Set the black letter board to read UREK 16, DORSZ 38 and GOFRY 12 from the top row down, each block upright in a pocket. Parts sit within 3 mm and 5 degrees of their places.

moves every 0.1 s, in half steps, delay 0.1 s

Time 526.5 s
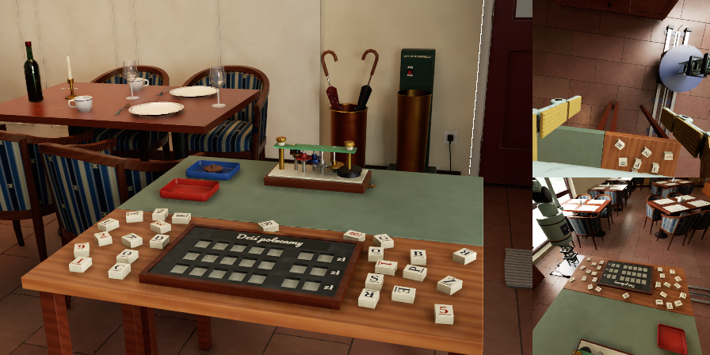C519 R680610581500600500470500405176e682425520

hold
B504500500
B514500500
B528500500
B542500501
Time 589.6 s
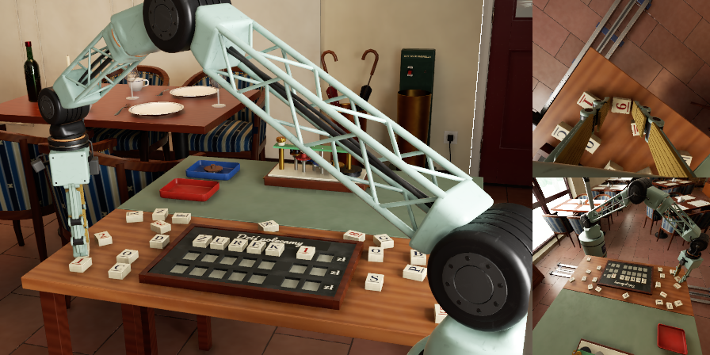C519 R383667613499600501480499598056e464530545

hold
R500500500
hold
hold
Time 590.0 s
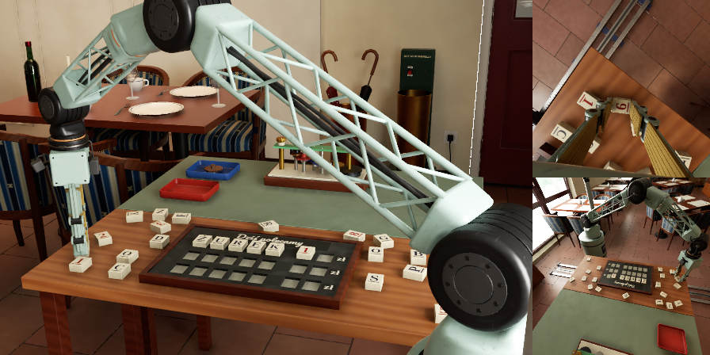C519 R383667613499600501479499598043e464530545

hold
R500498500
R500486500
R502470500
R514456498500494500500
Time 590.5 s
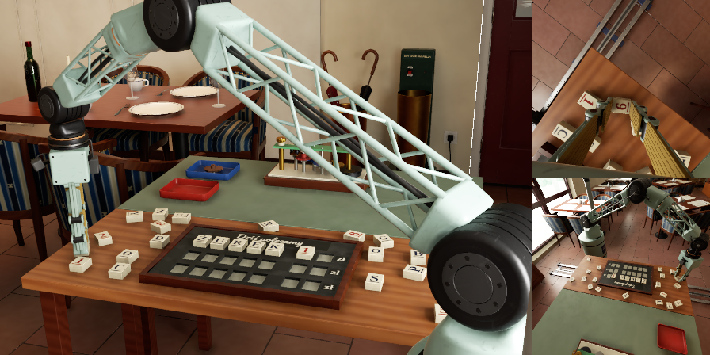C519 R383666613499600501479499598043e464529545

R534452495500482498500
R568460491498464498500
R598472487498450498500
R626486484498436498500
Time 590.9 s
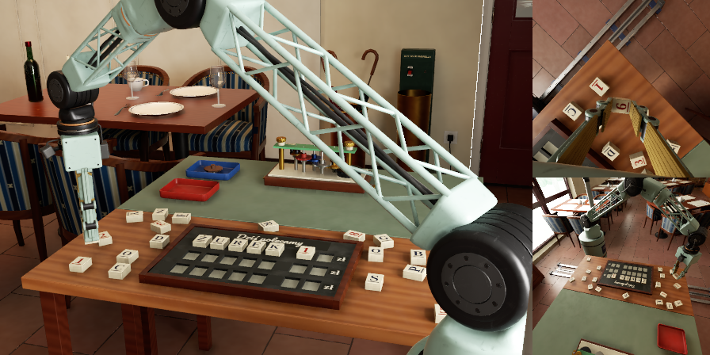C519 R395657612499600501457498590043e473515542

R638492480498430498500
R644498480498426496500
R646498480498426494500
R644500480498426494500
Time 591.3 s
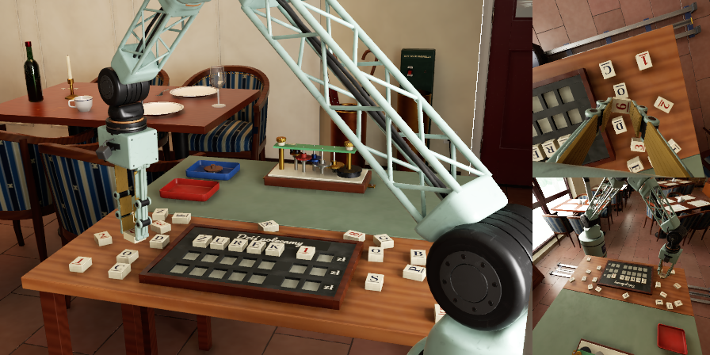C519 R421656608497600502421497562043e486501540

R640500482498428494500
R638500482498430494500
R638500482498430494500
R638500482500428494500
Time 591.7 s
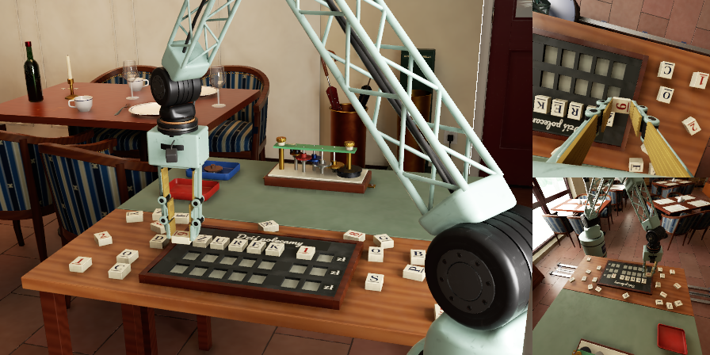C519 R453656603498600501400497509043e505486538

R636500482500430494500
R634500482500432494500
R630500484498434494500
R628500484498434494500
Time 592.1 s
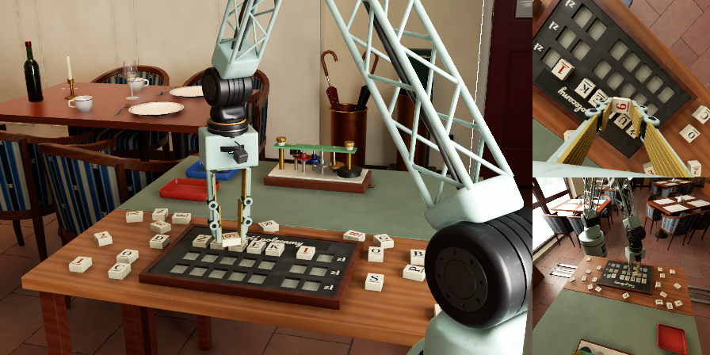C519 R481656600497600502408498460043e521478537

R626500484498434494500
R628500484500434494500
R628500484500434494500
R624500484500436496500
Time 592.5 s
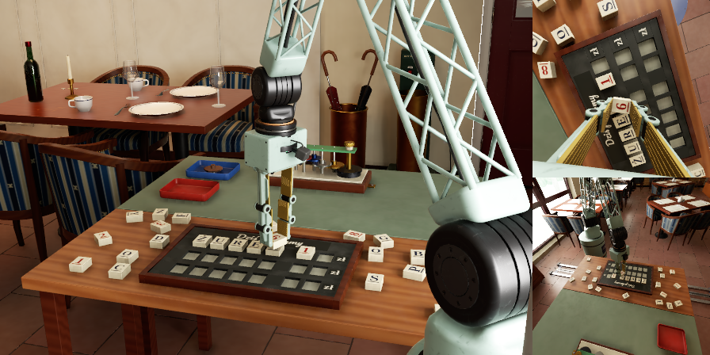C519 R507656596498600502437500422043e535472536

R612502488498442496500
R592508489498454494500
R564516493500468494500
R536522497500482494500
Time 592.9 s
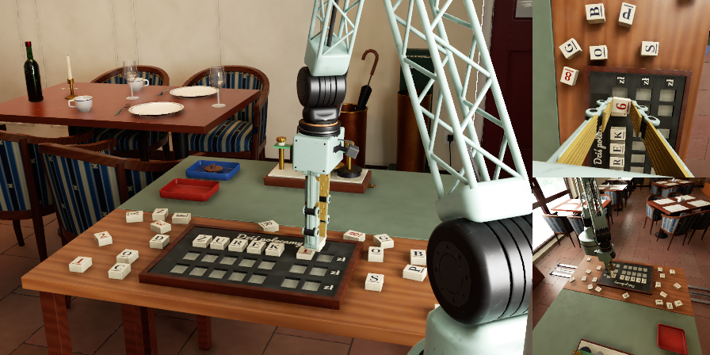C519 R526657593497600501467500406043e546470537

R518522498500490496500
R506520502
R502514502
hold
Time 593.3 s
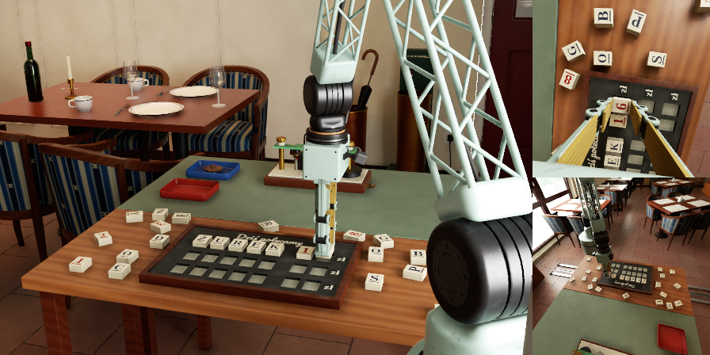C519 R528661593499600501471501404043e546472540

hold
hold
hold
R502502500
R502504500
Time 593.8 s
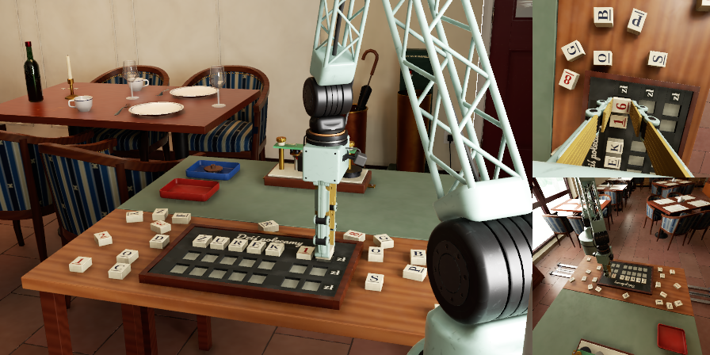C519 R528661593499600501471501404043e545472540

R502506500
R500508500
R500510500
R500510500
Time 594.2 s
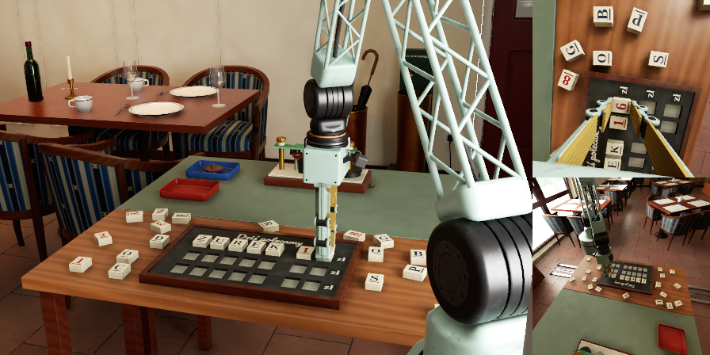C519 R529663593499600501471501404043e545473542

R500506500
hold
hold
R500500500500500500513
hold
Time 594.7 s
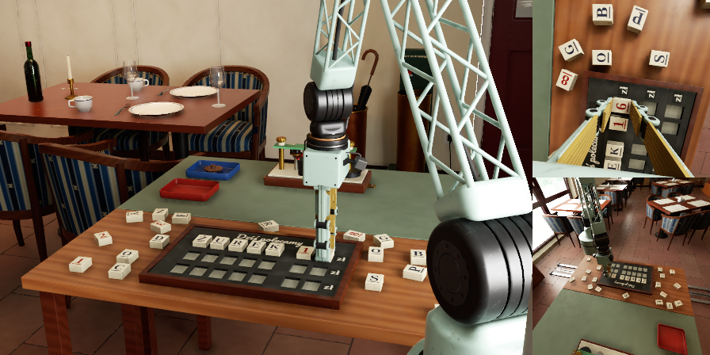C519 R529664593499600501471501404043e545474542

hold
hold
hold
R500490500
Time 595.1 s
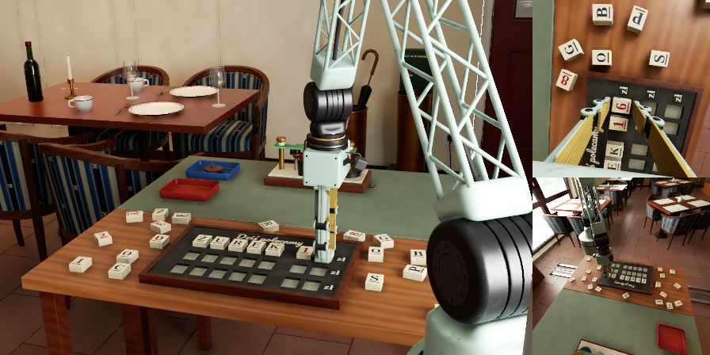C519 R529664593499600501471501404056e545474542

R500478500
R490472504
R476476508
R448482517
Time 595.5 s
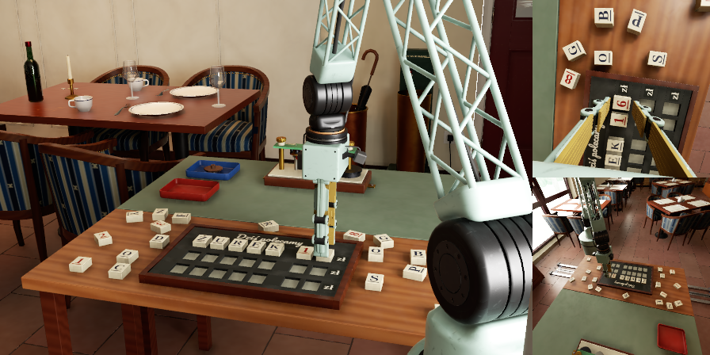C519 R526659594499600501471501404056e545471539

R418488525
R387496534
R371500538
R363500542
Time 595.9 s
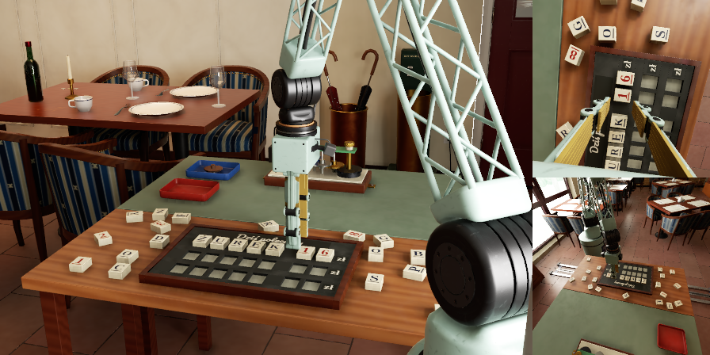C519 R509658599500600501471501404056e537473539

R359500542500498502500
R359502542
R359502542
R359502542
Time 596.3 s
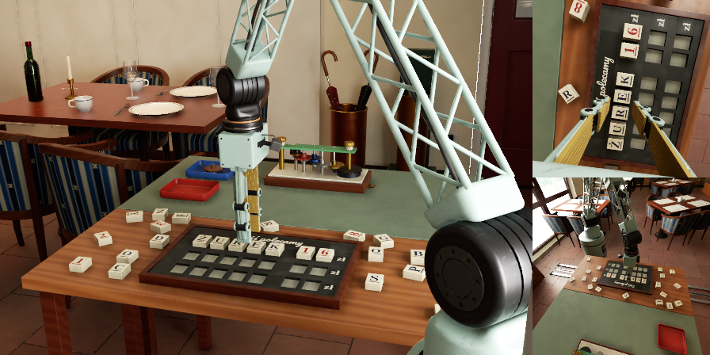C519 R481658608502600500471500404056e521481543

R359502542502498506500
R359504544
R359506544
R369512540
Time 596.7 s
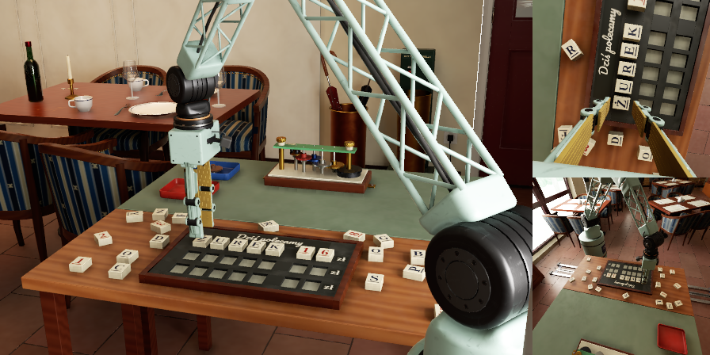C519 R452658617502600499472500404056e505492546

R383516536
R414518529
R444518519
R472514510
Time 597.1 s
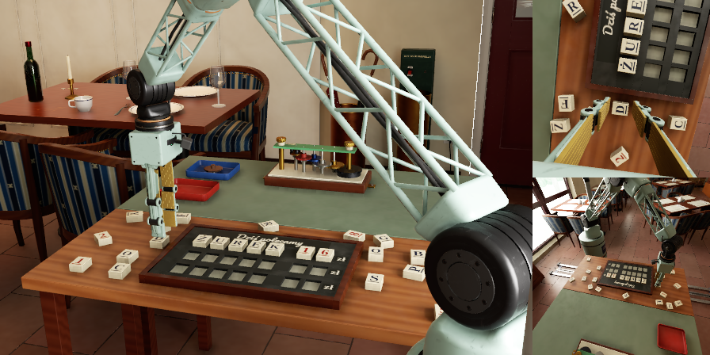C519 R431660623502600499472500404056e492505550

R488506504502498504500
hold
hold
R502512500
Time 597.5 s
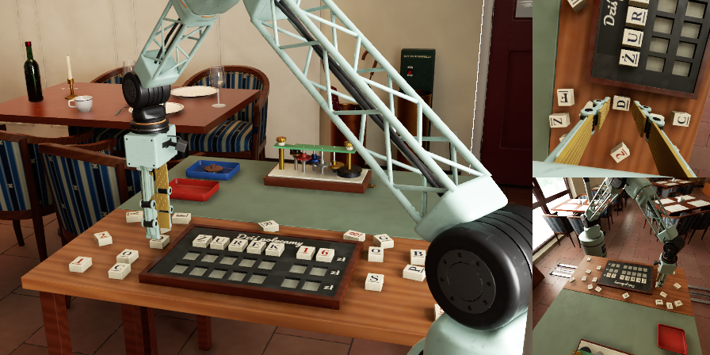C519 R429662624500600500473500404056e490508551

R500524500
R500532500
R500528500
R500518500
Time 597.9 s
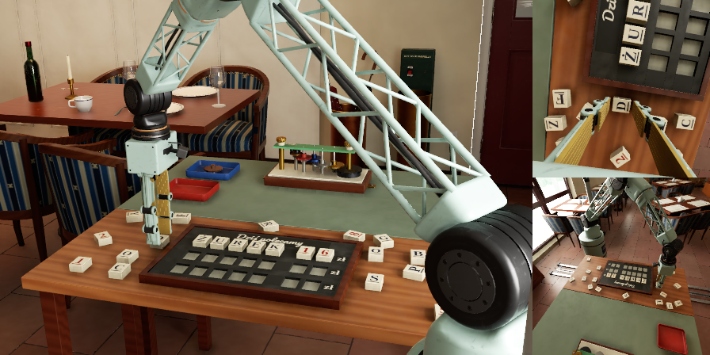C519 R429666624500600500473500404056e489509552

hold
hold
hold
R500500498500500500478
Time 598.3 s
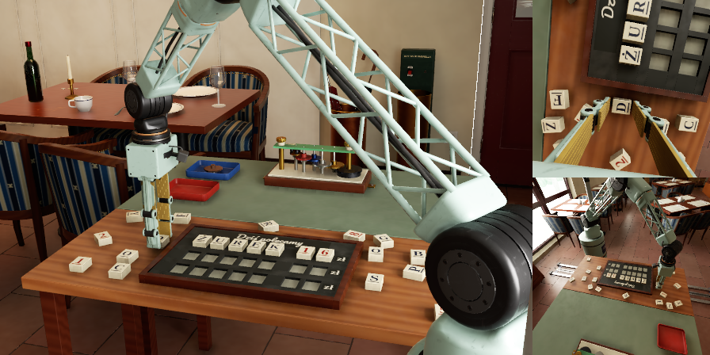C519 R429668624500600500473500404056e489511553

hold
hold
hold
hold
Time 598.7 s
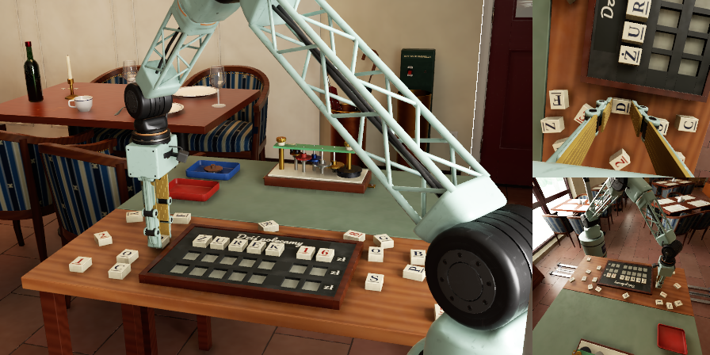C519 R429668624500600500473500404043e489510553

hold
R500496502
R500484502
R502468498
R510456488
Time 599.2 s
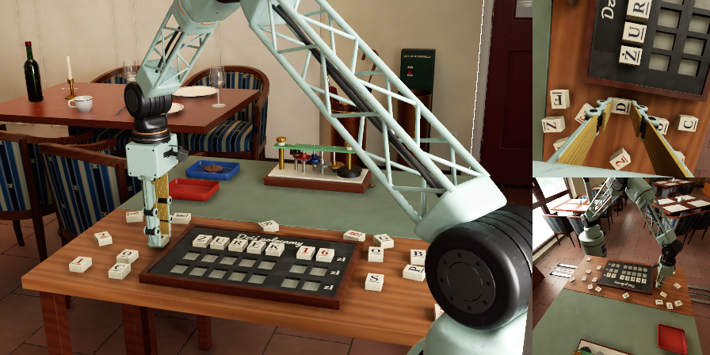C519 R429666624500600500473500404043e490509552

R520454476
R543460455500502500500
R561472433
R573486419
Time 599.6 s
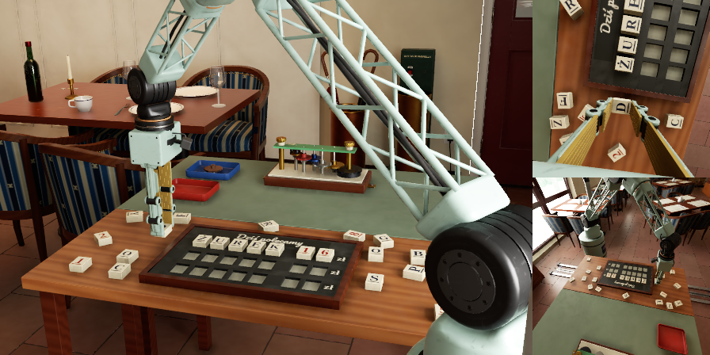C519 R433658619499600501473501404043e494501547

R573496419498502498500
R563504433
R547510451494502496500
R528518470
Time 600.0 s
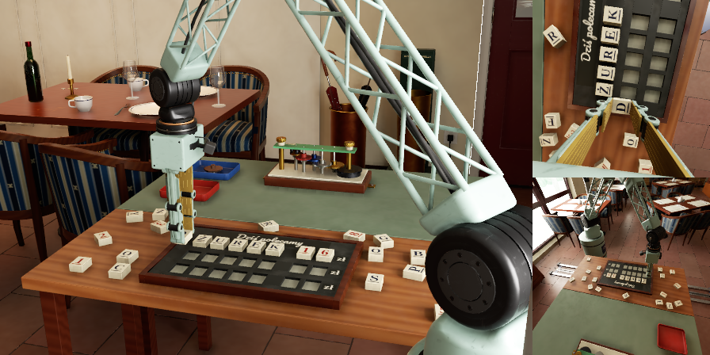C519 R447656603498600503471502404043e502488538

R514524484
R504524494
R500518498
hold
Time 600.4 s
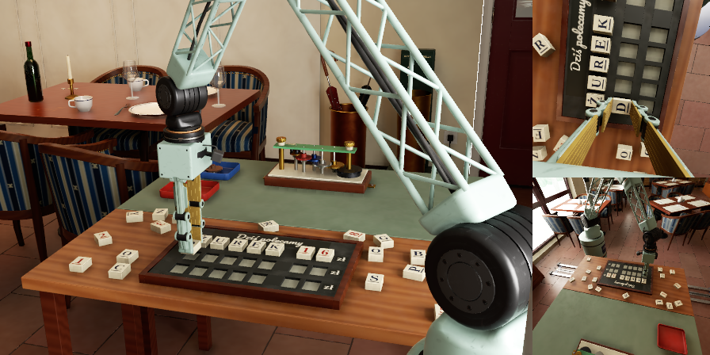C519 R451661599500600500471500404043e501489539

hold
hold
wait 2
R502502502500502500500
R502506502
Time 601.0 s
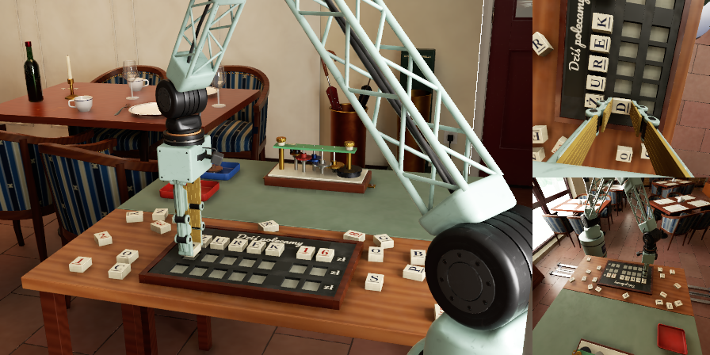C519 R451662599500600500471500404043e501489539

R500510502
R500510500
R500512500
R500512500
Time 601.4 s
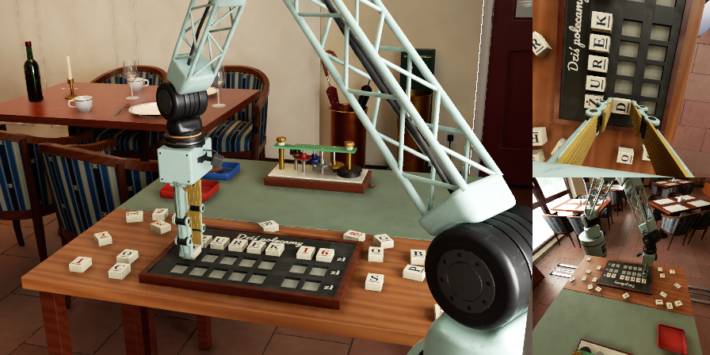C519 R451663599500600500470500405043e501490540

R500508500
hold
hold
hold
hold
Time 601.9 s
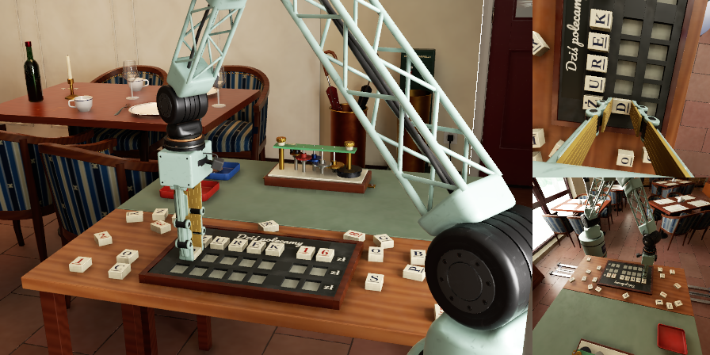C519 R451665599500600500470500405043e500490540

hold
hold
hold
R500500500500500500513
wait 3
R500494500
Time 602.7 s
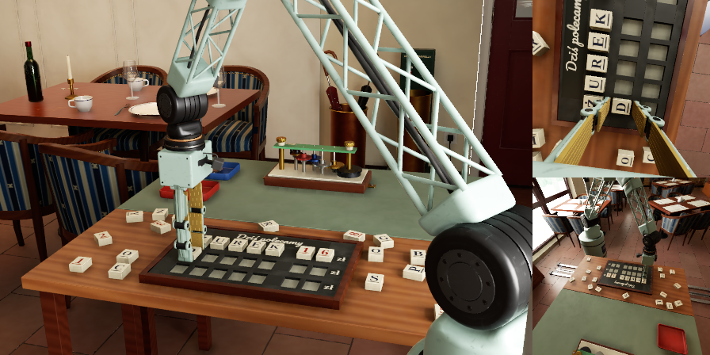C519 R451665599500600500470500405056e500491540

R500482500
R506472500
R520470500
R544476501500498500500
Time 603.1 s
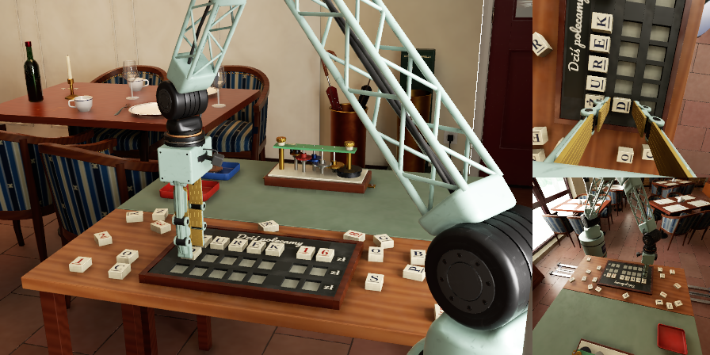C519 R452661599500600500470500405056e503488538

R576482501
R606490502500496500500
R630494502500496500500
R644498500500496498500
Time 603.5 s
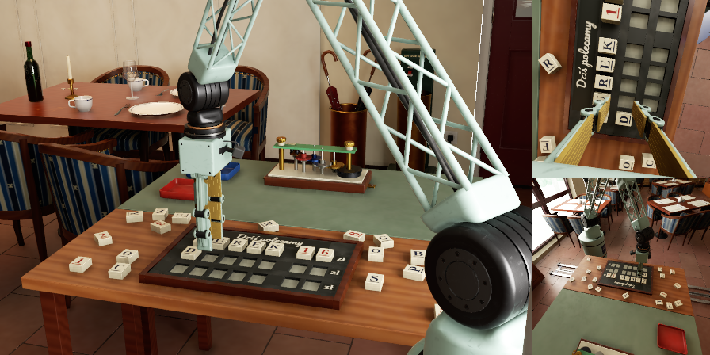C519 R466658600499600501472500404056e511483538

R650500502500496498500
R650500502498494496500
R650498502
R648500500498496494500
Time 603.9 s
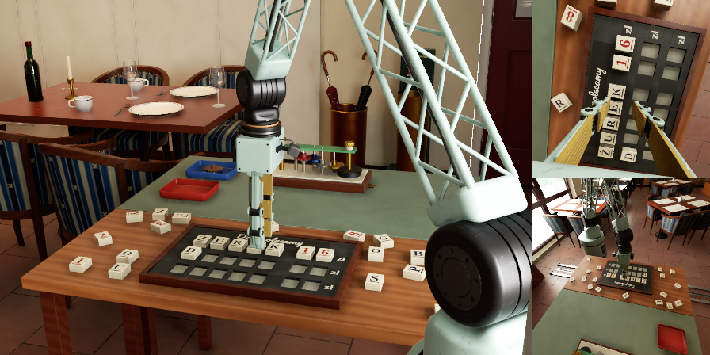C519 R496658600498600501475500403056e529476539

R650500502500496496500
R650502502500494496500
R650504502500494494500
R642508502
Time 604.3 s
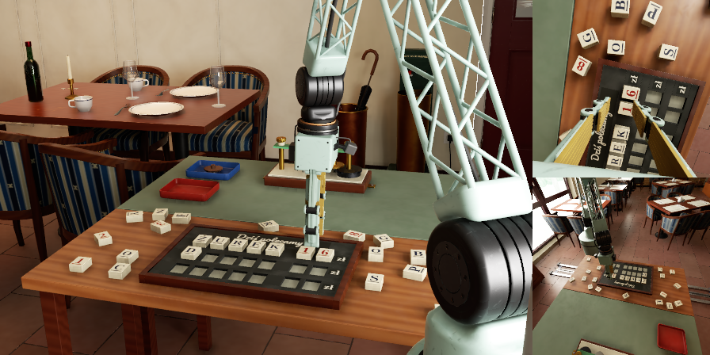C519 R527658600497600501478500402056e547472541

R630512502500496494500
R608516502
R574516501
R542514501500498494500
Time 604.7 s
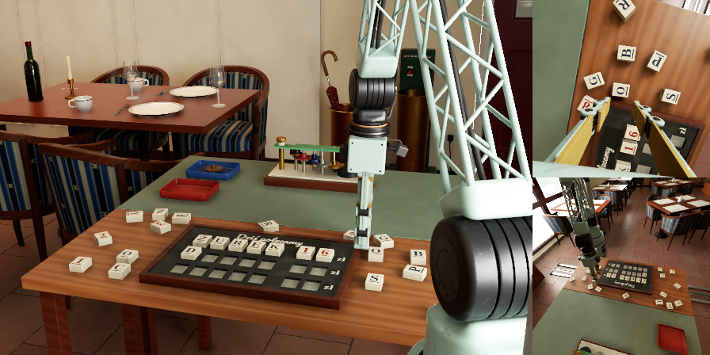C519 R553660600497600501481500402056e562472543

R516508500
hold
R500500502
hold
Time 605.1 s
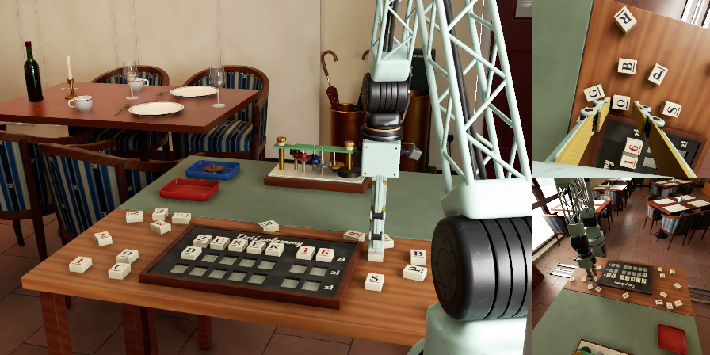C519 R559662600499600501482501402056e565472545

hold
R498512498
R498522498
R500530500
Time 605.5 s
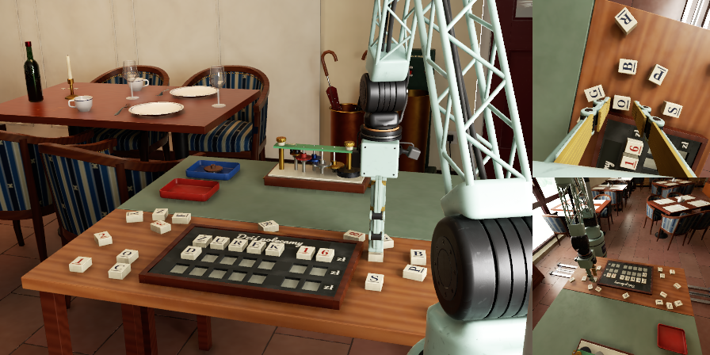C519 R559663600500600501482501402056e564474547

R500526500500502500500
R500518500
R500506500500500500500
hold
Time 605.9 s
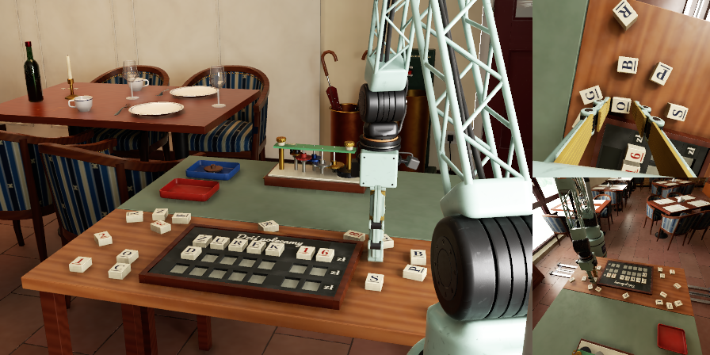C519 R559668600500600500481500402056e564476550

hold
R500500500500500500478
hold
hold
hold
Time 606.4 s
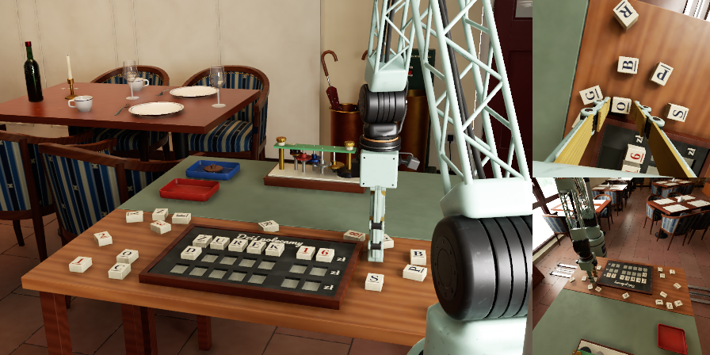C519 R559668600500600500482500402049e564476550

hold
hold
R500498500
R500484500
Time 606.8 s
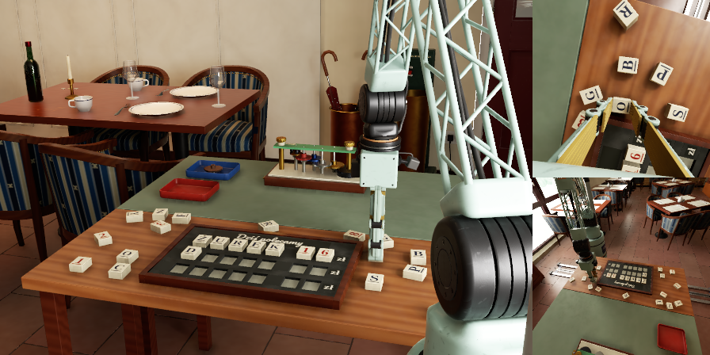C519 R559668600500600500482500402043e564476550

R498468500
R484456498
R466454499500502500500
R434462497
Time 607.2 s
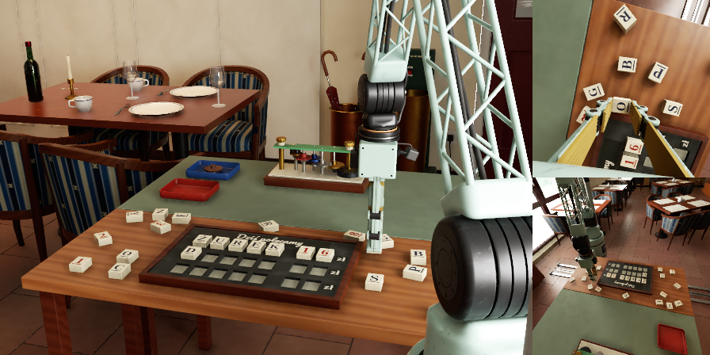C519 R555660600500600501481501402043e563471543

R404472497498504500500
R372488494498504500500
R358496494500504502500
R350502492500504504500
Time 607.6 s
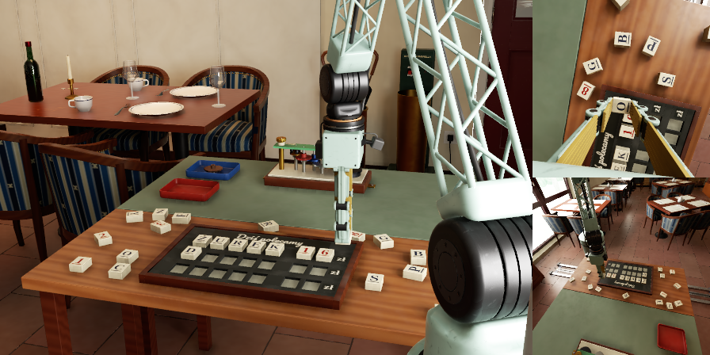C519 R536656599502600500479501402043e552470540

R350502492500504506500
R348502492500504506500
R350500494500506506500
R350500492
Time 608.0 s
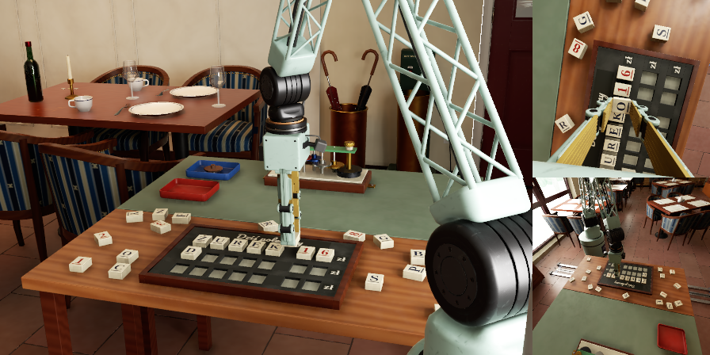C519 R501656598502600501475502403043e530474537

R352502494498504506500
R360502492498504506500
R376504494500504506500
R404506497500504506500
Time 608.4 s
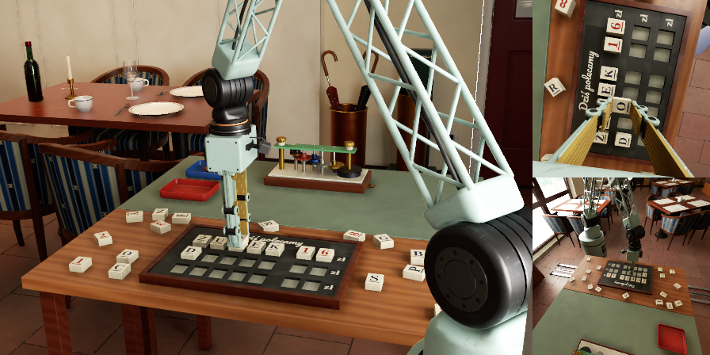C519 R476656596503600500472501404043e517478536

R430512497
R458520499
R476522500
R492522502
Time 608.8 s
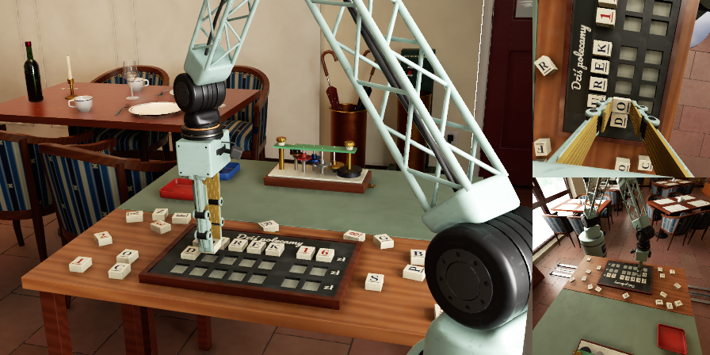C519 R462659596501600500471500404043e507484537

R498516500
R502508500
hold
hold
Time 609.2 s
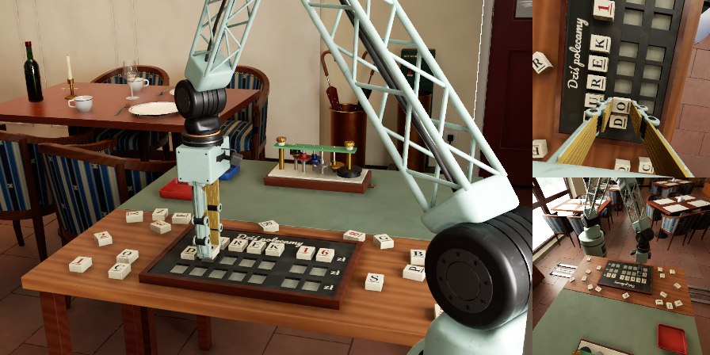C519 R462662596500600500471500404043e507485538

hold
R500502502
R498504502
R498506502
R500508500
R500510500
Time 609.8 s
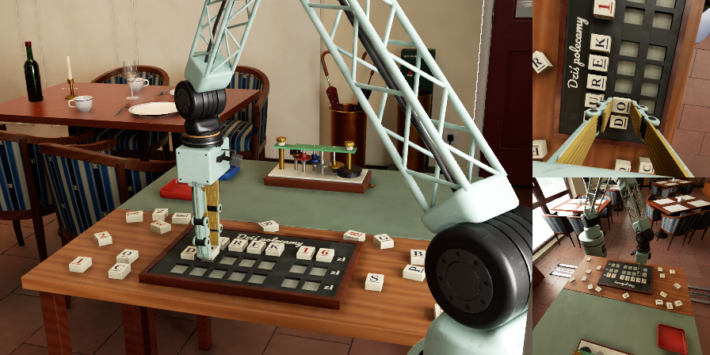C519 R462662596500600500471500404043e507485538

R500512500
R500510500
hold
hold
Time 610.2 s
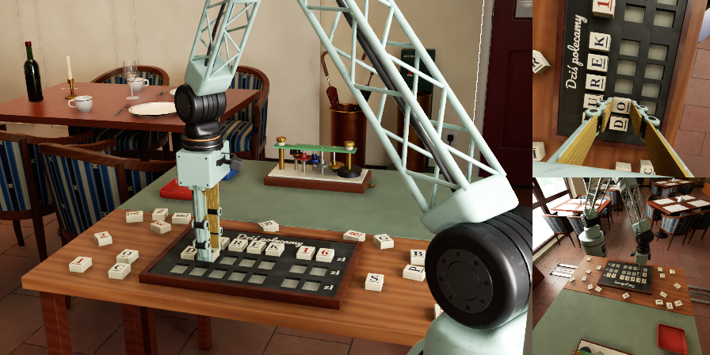C519 R462665596500600500471500404043e506486539

R500500500500502500513
hold
R500500500
hold
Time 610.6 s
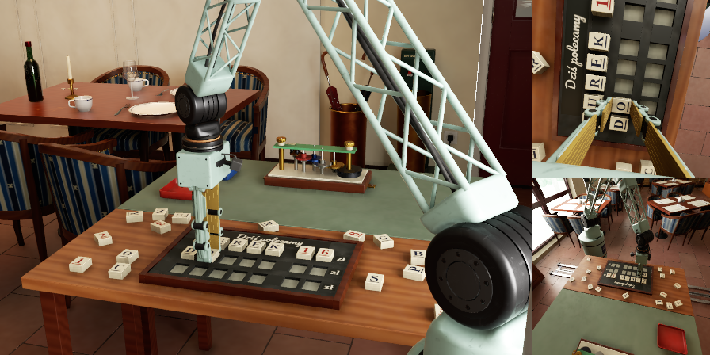C519 R462664596500600500470500405052e506486539

hold
R500488500
R502474502
R508468510500504500500
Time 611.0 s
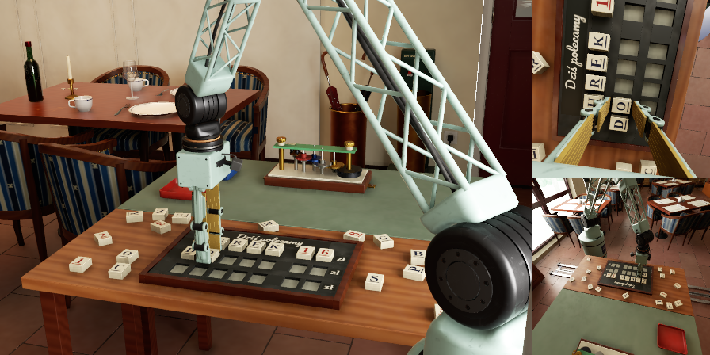C519 R462664596500600500470500405056e506486539

R516474524500512500500
R533484549500524500500
R553488573500536500500
R569496595500546500500
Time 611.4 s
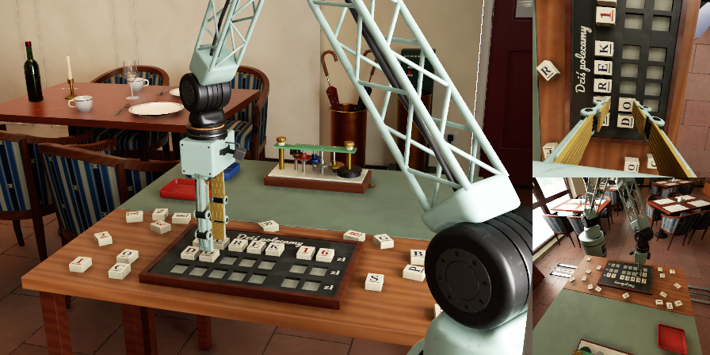C519 R467658603500600500459500409056e512484541

R576498609500554500500
R582502615500556500500
R582506613502556498500
R576510605502552498500
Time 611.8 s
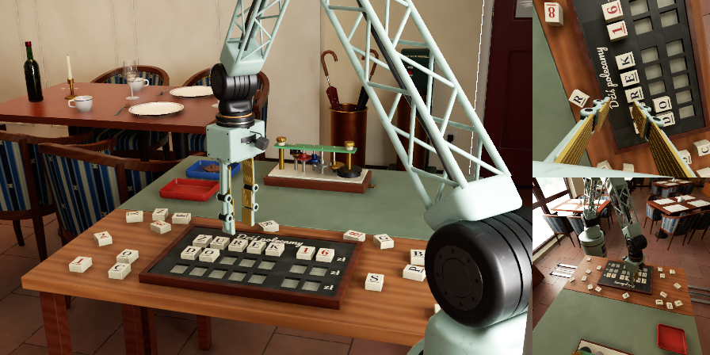C519 R480658622499600499431499427056e520488551

R565516591504546498500
R547518567504534498500
R529516542504520498500
R514512520504510498500
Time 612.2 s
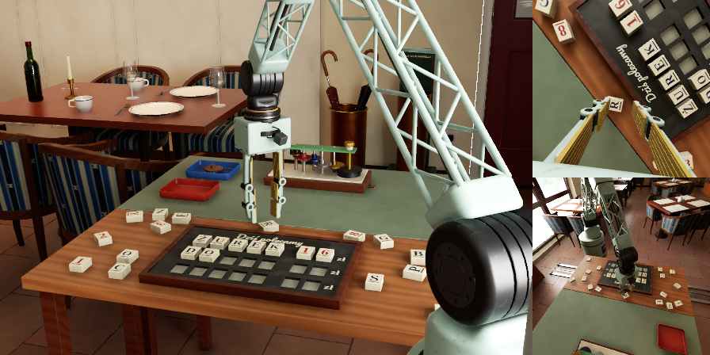C519 R495661642499600498411498455056e529496563

hold
hold
hold
R500510500502498498500
